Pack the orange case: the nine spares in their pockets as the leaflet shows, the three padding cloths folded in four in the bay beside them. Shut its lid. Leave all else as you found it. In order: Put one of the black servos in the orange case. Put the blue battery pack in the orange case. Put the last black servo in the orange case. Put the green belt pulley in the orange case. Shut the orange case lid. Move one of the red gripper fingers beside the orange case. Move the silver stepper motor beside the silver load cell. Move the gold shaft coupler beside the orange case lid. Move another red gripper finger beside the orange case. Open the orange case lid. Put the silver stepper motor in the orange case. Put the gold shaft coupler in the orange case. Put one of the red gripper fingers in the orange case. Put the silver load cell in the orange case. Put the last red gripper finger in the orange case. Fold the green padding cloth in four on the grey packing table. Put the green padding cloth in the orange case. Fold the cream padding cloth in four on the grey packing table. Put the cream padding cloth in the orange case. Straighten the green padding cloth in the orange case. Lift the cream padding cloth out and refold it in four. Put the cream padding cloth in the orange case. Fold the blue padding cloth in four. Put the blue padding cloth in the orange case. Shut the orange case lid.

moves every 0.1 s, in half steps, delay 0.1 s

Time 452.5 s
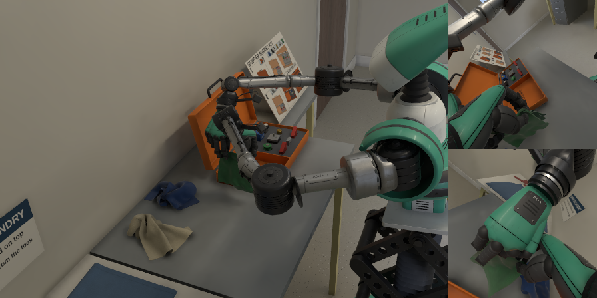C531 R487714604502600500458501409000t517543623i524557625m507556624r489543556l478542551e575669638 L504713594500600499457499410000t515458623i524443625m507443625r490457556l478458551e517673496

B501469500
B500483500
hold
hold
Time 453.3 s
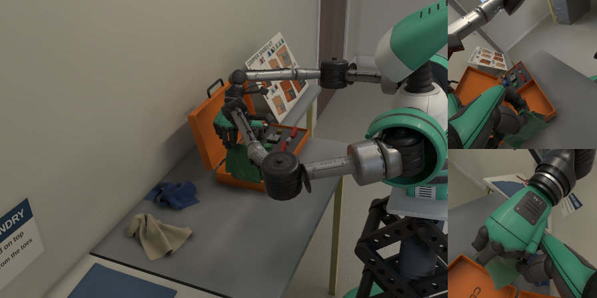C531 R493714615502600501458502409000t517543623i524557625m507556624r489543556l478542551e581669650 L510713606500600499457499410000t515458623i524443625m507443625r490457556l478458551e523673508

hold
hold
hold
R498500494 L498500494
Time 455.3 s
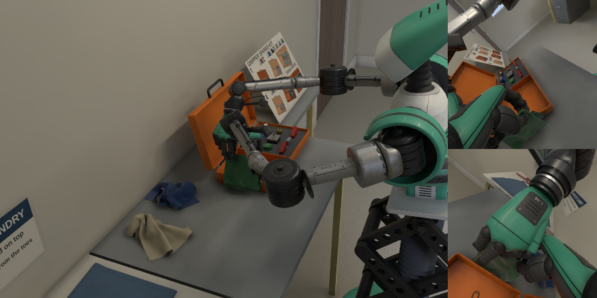C531 R492724614501600500458501409000t517543623i524557625m507556624r489543556l478542551e581674648 L508723605500600500457500410000t515458623i524443625m507443625r490457556l478458551e524678507

R516508533e515500525 L517508532
R516506533 L517506532
R514506535 L516508533
R516510533 L516510533
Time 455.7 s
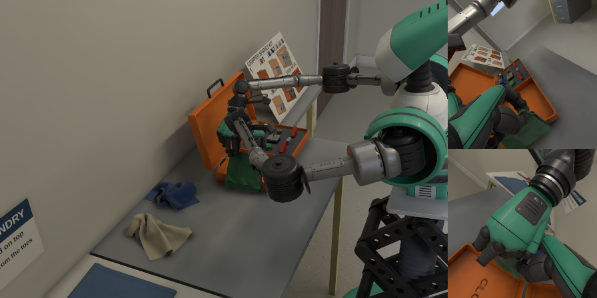C531 R495725621501600500458501409000t517543623i524557625m507556624r489543556l478542551e584675653 L512725611500600500457500410000t515458623i524443625m507443625r490457556l478458551e524678512

R514512529498500501500 L515512531498500501500
R514514529496500501500 L514514527
R511516526496500501500 L513514525497500503500
R511518526496500501500 L513518525497500503500
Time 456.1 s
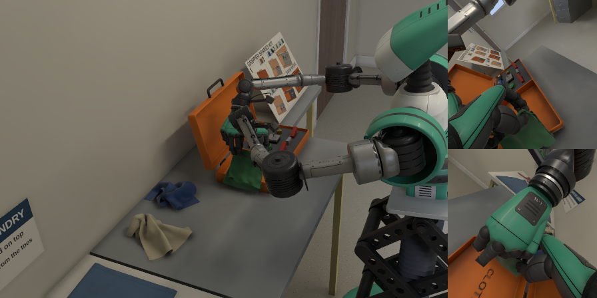C531 R498728627501600499458499409000t517543623i524557625m507556624r489543556l478542551e587677657 L515727618500600499457499410000t515458623i524443625m507443625r490457556l478458551e524679518

R510518524496500501500 L513516525497500503500
R513518525496500501500 L513518525496500501500
R513518525496500501500 L512518523496500501500
R511518526496500501500 L512518523497500503500
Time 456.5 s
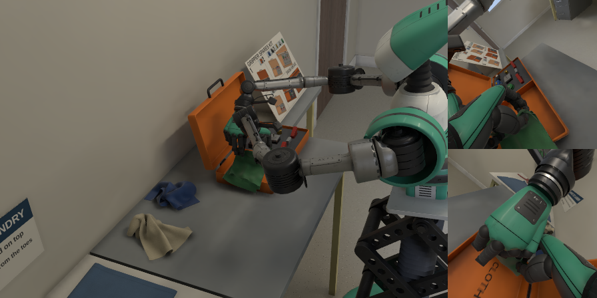C531 R500732632500600496458496409000t517543623i524557625m507556624r489543556l478542551e590679660 L517731623499600496457496410000t515458623i524443625m507443625r490457556l478458551e525680523

R511518526496500501500 L512518523497500503500t501488495e505496528
R510518522495500504500 L510518524497500503500
R512518521495500504500 L510518522494500502500
R511522519494500502500 L511520519494500502500
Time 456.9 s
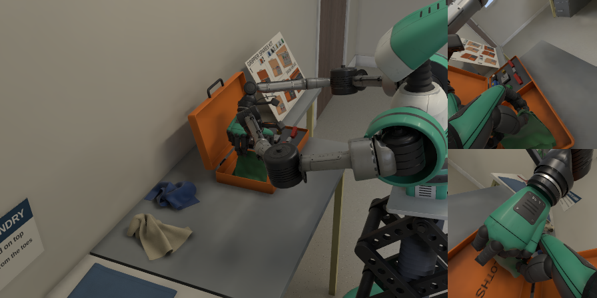C531 R502735637498600493458493409000t517543623i524557625m507556624r489543556l478542551e593682661 L519735627497600493457493410000t515458623i524443625m507443625r490457556l478458551e526680529

R508518518494500502500 L510518518495500504500
R508518516494500502500 L508518516495500504500
R508518516496500501500 L507516514495500504500
R505514513496500501500 L506512513
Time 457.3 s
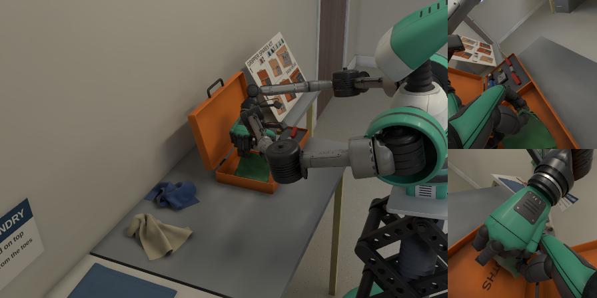C531 R504739640496599489458489410000t517543623i524557625m507556624r489543556l478542551e595684662 L521739631495599489457488410000t515458623i524443625m507443625r490457556l478458551e528680535

R503508509 L505508509498500501500
L501504504
R501500502
hold
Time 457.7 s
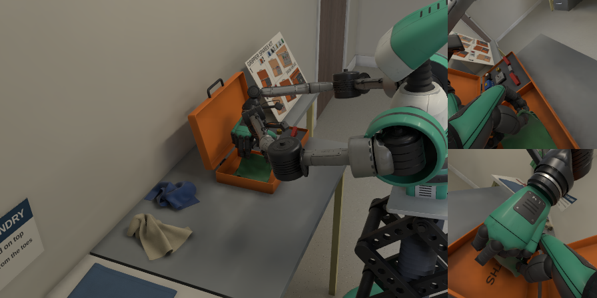C531 R505741642496599487458487410000t517543623i524557625m507556624r489543556l478542551e595686662 L522741633494599487457486411000t515458623i524443625m507443625r490457556l478458551e530681538

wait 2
R502500499 L503502501
R503504503498500501500 L504504505
R504508507 L507508508499500503500
R508510510499500503500 L508510510
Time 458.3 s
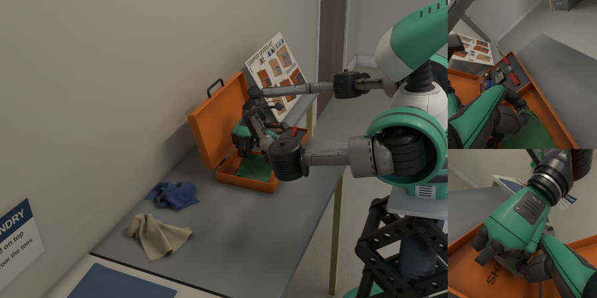C531 R505742643496599487458486410000t517543623i524557625m507556624r489543556l478542551e596686662 L522741633494599487457486411000t515458623i524443625m507443624r490457556l478458551e530681538

R508512512499500503500 L508514512
R509514514 L508514512498498501500
R508514512496500501500e506502506 L511514513
R508514512 L508514512496500501500
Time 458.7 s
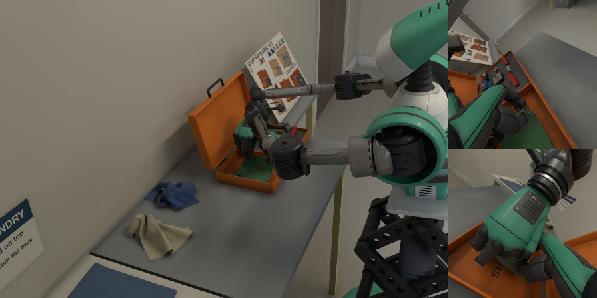C531 R507745645494599486459485410000t517543623i524557625m507556624r489543556l478542551e597687663 L524744636493599486458484411000t515458623i524443625m507443624r490457556l478458551e531682541

R508514512 L508514512
R506512513 L509510514
R506510513 L506510513m499507497
R506510511498500501500 L506510511
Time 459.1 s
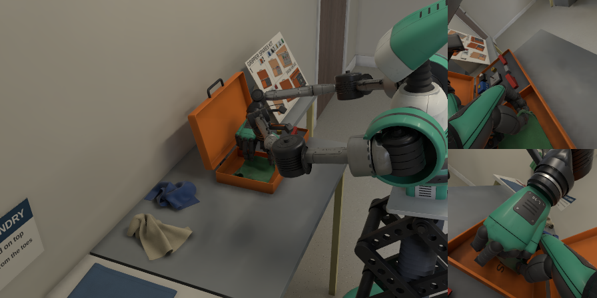C531 R509747648494599485459484410000t517543623i524557625m507556624r489543556l478542551e598688664 L526747638493599484458483411000t515458623i524443625m507443624r490457556l478458551e533683545

R506510511 L506510511
R505510509 L506510511
R503508508 L505506509
R502506506 L502504506
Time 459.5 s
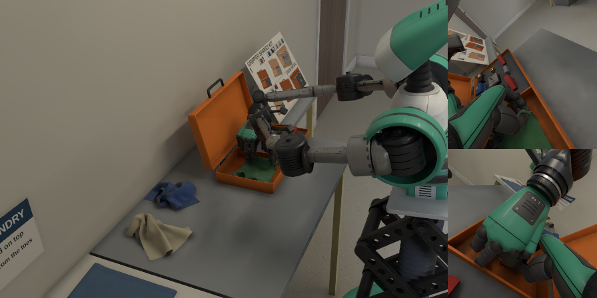C531 R510749650494598484459483411000t517543623i524557625m507556624r489543556l478542551e598689664 L526749641493599484458483411000t515458623i524443625m506443625r490457556l478458551e535684547

hold
hold
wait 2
R501500502
hold
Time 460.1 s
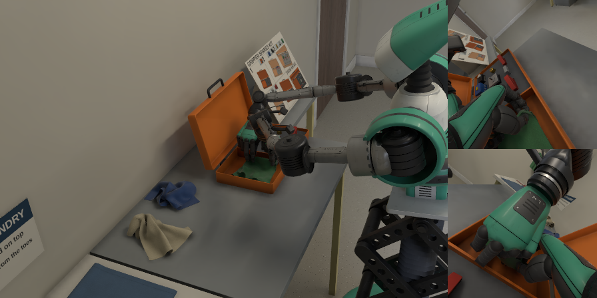C531 R510750650494598484459483411000t517543623i524557625m507556624r489543556l478542551e598689664 L527749641493599485458483411000t515459623i524444625m506444624r490457556l478458551e535684548

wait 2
Rt500510496i498493497m499495498r500500501l500500501 Lt501490496i498506498m500505497r500500501
Rt499500499i499500499m499501499r500499504 Lt501500499i499499499m500499499r500501504l500501501
Rt499488501i500507500m499508501r501498508l501499504 Lt500510501i500492500m500492500r500502509l501501504
Rt499485502i500509501m500510501r500499505l501498505 Lt500514502i500490501m500489501r500501506l501502505
Rt499484502i500509501m500510501 Lt499515502i500491501m500487502l500501504
Rt499492501m500505500r500500502 Lt500508501m500486503r500500502
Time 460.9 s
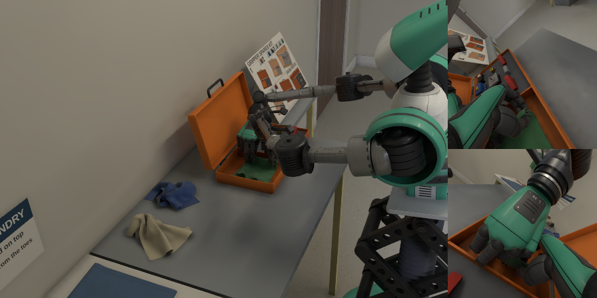C531 R510750650494599484459483411014t516534624i524562625m506563625r490541562l478541554e598689664 L526749641493599485458483411011t515466624i524437625m506443623r490459563l479459554e535684548

Ri500501500m500501500l500500502 Lt500502500i500499500m500487503r500500502l500500502
Rr500500502 Lm500488502
Rt500501500r500500502l500500502 L503500503m500489502r500500501
R501498502 L503498503m500490502r500501501l500500502
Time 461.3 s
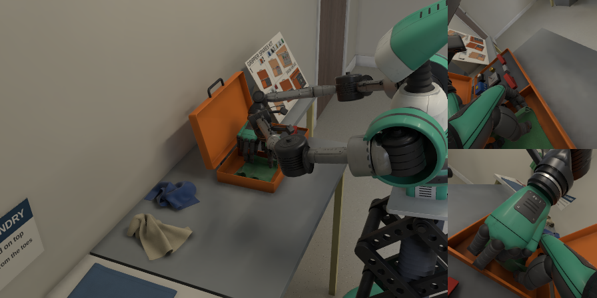C531 R510750650494599484459483411026t515526625i523567626m506567625r490541564l478540557e598689664 L526749641493599485458483411025t515473624i523433625m506435625r490459565l478460557e535684548

R501496502
Rr500499501 L503496503
R501496502l501499501 Lm500494501l501501501
R501496502 L504496505
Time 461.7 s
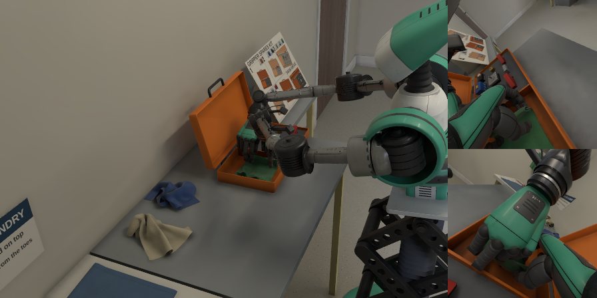C531 R510750650494599484459483411025t515527625i523566626m506567625r490541565l478540559e598689664 L526749641493599485458483411026t515473624i523433625m506431626r490460566l478460559e535684548

R501496502502502499500 L504496505m500495501
R501496502 L504494505m500496501
R501494502 L503492503
R501490502 L503490503
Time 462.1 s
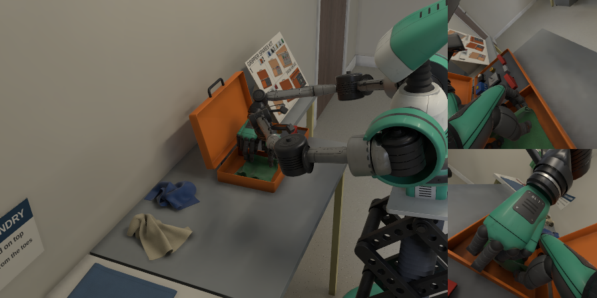C531 R510749651494599485458484411025t515527625i523566626m506567625r490540566l479539559e599689664 L527748641493599485458483411026t515473624i523433625m506431626r490460566l479461560e535684548

R503486501502500499500 L503486503502500499500m501497500
R503482503504500499500 L503484503m501499500
R503478501506500498500 L501478502506500498500e492488490
R500474500508500497500 L499474498508500497500m500502500
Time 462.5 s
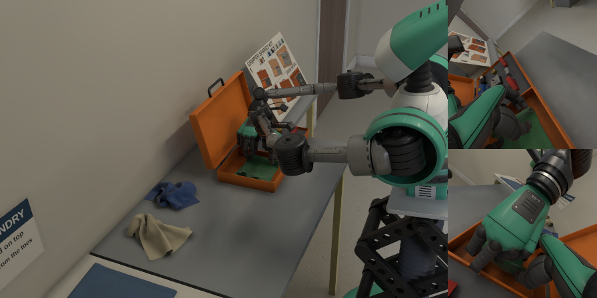C531 R510747651494599486458485411025t515527625i523566626m506567625r490540566l479539559e600688666 L527746642493599486458484411027t515473624i523433625m507429626r490460566l479461560e535683547

R499466496509500495500 L496466495509500497500m499504499
R498460494511500494500 L498460494511500494500
R497456492513498494500 L497456492511500494500
R499458492513498494500 L497456492513500494500m500501500
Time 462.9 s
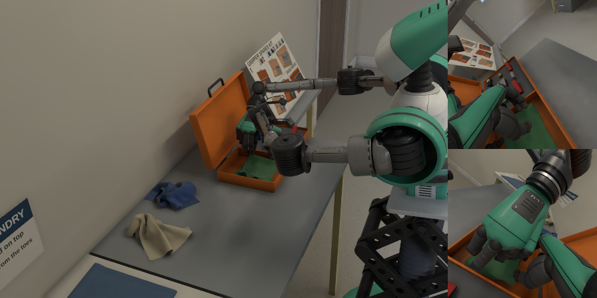C531 R510740651497600492457492410025t515527625i523566626m506567625r490540566l479539559e600684667 L527740641496600492457491410026t515473624i523433625m506432625r490460566l479461560e532681543

R498462494511500494500 L498464494511500494500
R499472496508500497500 L499474496507500496500
R499484496504500499500 L501484497504500499500
R500492500502500499500
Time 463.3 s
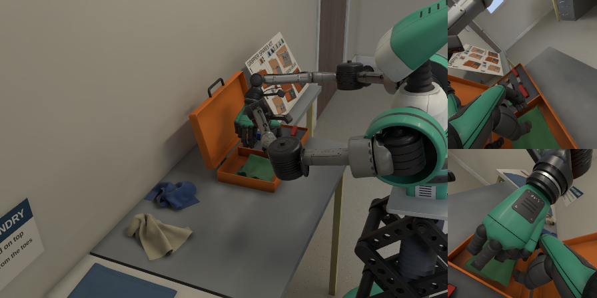C531 R510733650501600499458500409025t515527625i523566626m506567625r490540566l479539559e598680667 L527732641499600499457499410025t515473624i523433625m506433625r490460566l479461560e530681539

hold
R502500499
hold
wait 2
B500507500
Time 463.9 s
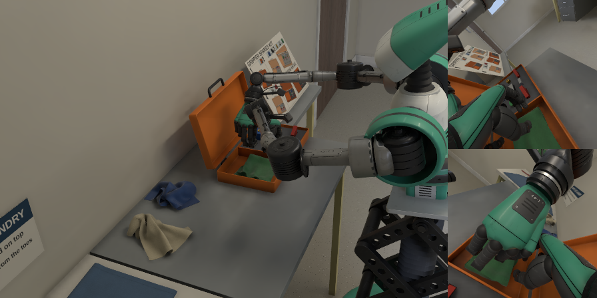C531 R510732650501600500458501409025t515527625i523566626m506567625r490540566l479539559e598679668 L527732640499600500457500410025t515473624i523433625m506433625r490460566l479461560e529681538

B499518501
B499532501
B499543501
B499554500
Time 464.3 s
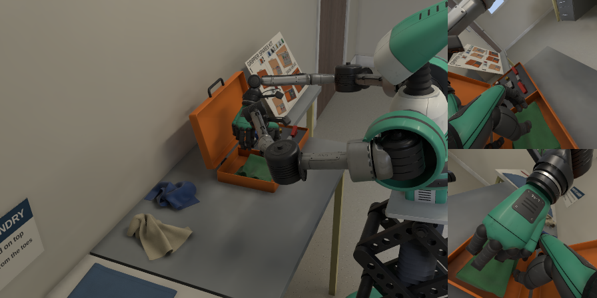C531 R506732643501600500458500409025t515527625i523566626m506567625r490540566l479539559e596679662 L524732633499600499457499410025t515473624i523433625m506433625r490460566l479461560e527681532

B498559501
B498562501
B498560501
B498557501
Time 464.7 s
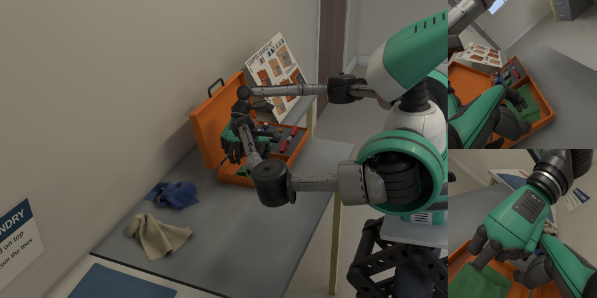C531 R496732620501600500458501409025t515527625i523566626m506567625r490540566l479539559e586679641 L513732610499600500458500409025t515473624i523433625m506433625r490460566l479461560e518681511

B498549501
B499539501
B499526500
B499513500
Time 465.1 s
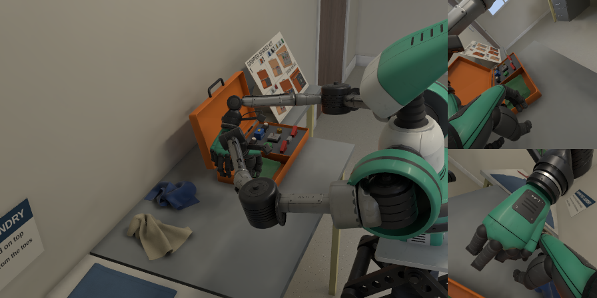C531 R488732602501600501458501409025t515527625i523566626m506567625r490540566l479539559e578679622 L506731592499600500458500409025t515473624i523433625m506433625r490460566l479461560e510681492

hold
hold
hold
hold
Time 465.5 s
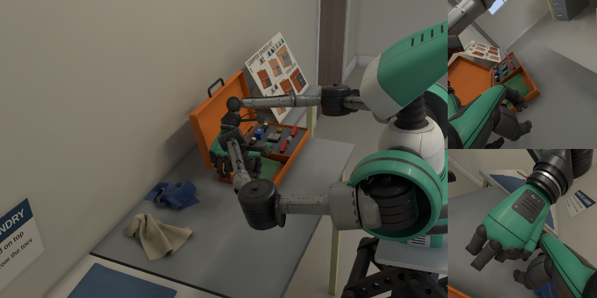C531 R489732601501600500458501409025t515527625i523566626m506567625r490540566l479539559e577679619 L506732592499600500458499409025t515473624i523433625m506433625r490460566l479461560e509681489

hold
hold
hold
hold
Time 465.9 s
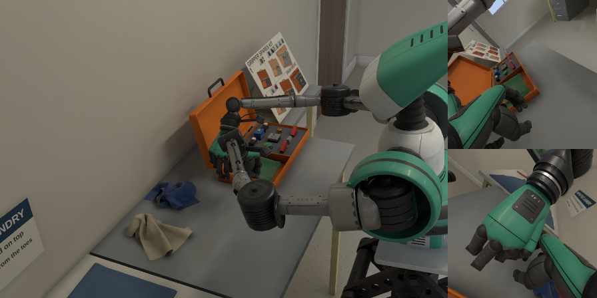C531 R488732601501600500458501409025t515527625i523566626m506567625r490540566l479539559e577679619 L505732591499600500458500409025t515473624i523433625m506433625r490460566l479461560e509681489

hold
hold
R498500494500502500500t500499500i500501500m500501500 L494500487500496500500t500501500i500499500
R495500491500506500500 L485500475500492500500
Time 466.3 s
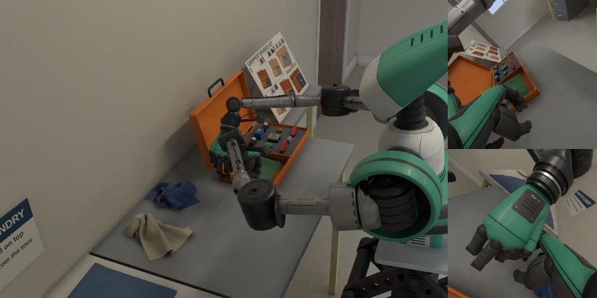C531 R488732601501600500458501409025t515527625i523566626m506567625r490540566l479539559e577679619 L505732591499600500458500409025t515473624i523433625m506433625r490460566l479461560e509681489

R490500484502510499500 L471500453498488501500
R486500477502516499500 L462500437497482499500
R484500472502518499500 L455500424497478499500
R483500470502518499500 L454500420497478499500e486492420
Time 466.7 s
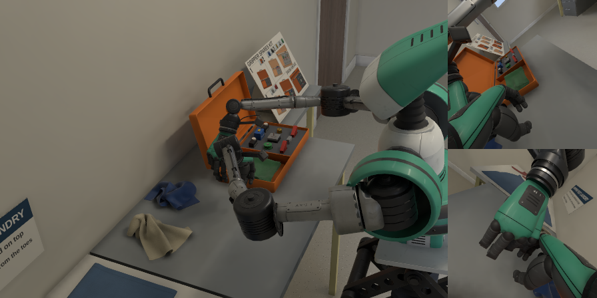C531 R486732597502600501451502413027t515526625i523567626m506568625r490540566l479539559e577679619 L499732581499600499468499405027t515474624i524432625m506433625r490460566l479461560e506681480

R482500470504518499500 L452500419496478501500
R482500472504520499500 L450500420496478501500
R484502472501520497500 L452502419496476499500
R482502472502520499500 L452502419497476499500
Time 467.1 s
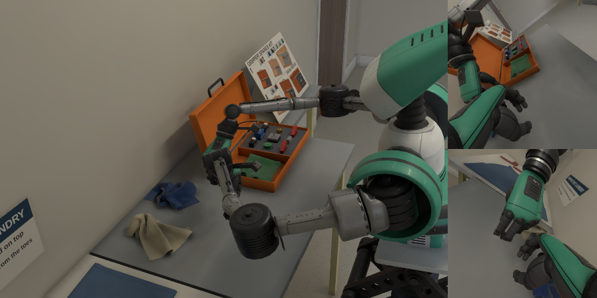C531 R482733592503600503440504420027t515526625i523567626m506568625r490540566l479539559e576679618 L489732565499600497483497402027t515474624i524432625m506433625r490460566l479461560e504679464

R480502471502520499500 L448502422497476499500
R479502469502520499500 L444502428497478499500e505488446
R476506466502520499500 L436504437496478499500
R471508465502522499500 L429508446496476499500
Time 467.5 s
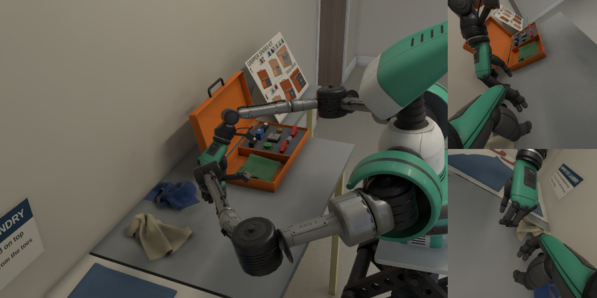C531 R478733586505600504429506430027t515526625i523567626m506568625r490540566l479539559e573679616 L478732550500600495499495400027t515474624i524432625m506433625r490460566l479461560e504679451

R466510463501522497500e472492474 L421512453496474499500
R464512463501522497500 L418512456497474499500
R464512463501522497500 L416512459498476501500
R464512463502524499500 L416512459498476501500
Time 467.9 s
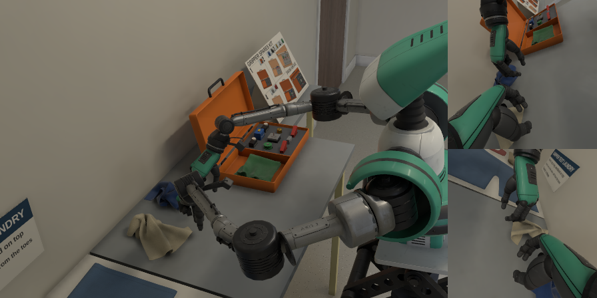C531 R472736579508600504419508441027t515526625i523567626m506568625r490540566l479539559e568678611 L462735540502600493517493402027t515474624i524432625m506433625r490460566l479461560e505678447

R466512463504524499500 L416512459496476501500
R466514461504524499500 L416510459496474501500
R466514463502522499500 L419512460496476501500e494494521
R467516465502520499500 L421514461498476501500
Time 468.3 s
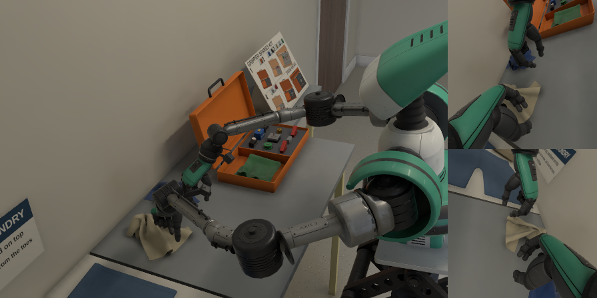C531 R464739571510599504411511456027t515526625i523567626m506568625r490540566l479539559e562678603 L445737532504600492533491406027t515474624i524432625m506433625r490460566l479461560e505679449

R470518468502516499500 L433518472498482501500
R475522470502512499500 L450524483498488501500
R482528479 L465530497498494501500
R486528484500502500500 L477532506
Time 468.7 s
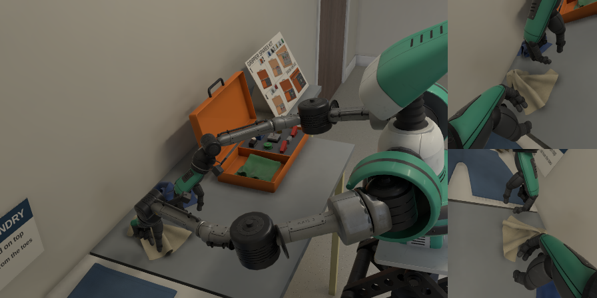C531 R459743565511599504407512465027t515526625i523567626m506568625r490540566l479539559e556678593 L433742526505599491544489411027t515474624i524432625m506433625r490460566l479461560e504679456

R489528487 L484532510
R490528489 L488530508501500502500
R495526491 L493528504
R496522495 L496524501
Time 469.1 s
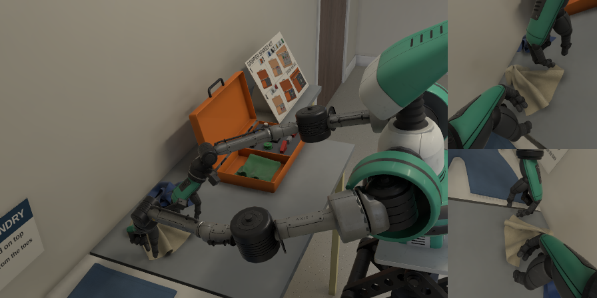C531 R456749563512599504407512465027t515526625i523567626m506568625r490540566l479539559e554681585 L430748528505599491544489411027t515474624i524432625m506433625r490460566l479461560e504682464

R499516498 L498516501
R500510500 L500510500
R501504502
hold
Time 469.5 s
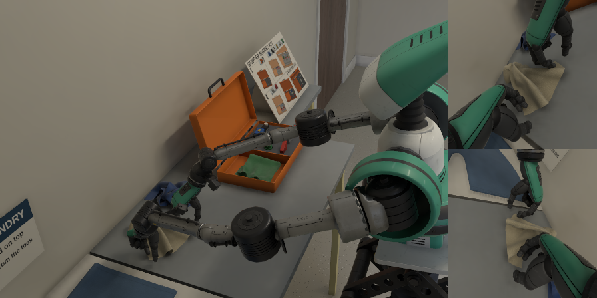C531 R456752562511599504407512465027t515526625i523567626m506568625r490540566l479539559e554683582 L429751528505599491544490411027t515474624i524432625m506433625r490460566l479461560e505683466

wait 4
R500498500
hold
hold
R501498497
hold
hold
